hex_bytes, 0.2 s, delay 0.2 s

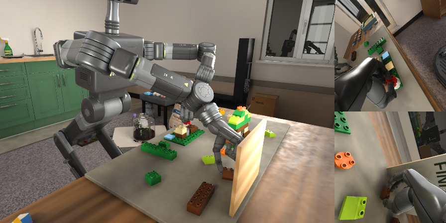R 175 343 531, -11 91 -40, 96 0 -26, 24, tips 15 27 124, 24 67 125, 6 66 125, -10 43 56, -22 42 51. L 90 336 873, -1 100 -1, 57 1 82, 1, tips 18 -35 105, 19 -58 105, 6 -44 74, -10 -40 66, -22 -39 60. Base. Camera 1117, 0 31 95, 100 -1 0

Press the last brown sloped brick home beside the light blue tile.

8008037F7800800800E6B8008008008008008008008008008008008008008008007F57F3797800800800DD07FB82A8107FB7D3803800800800800800800800800800800800800
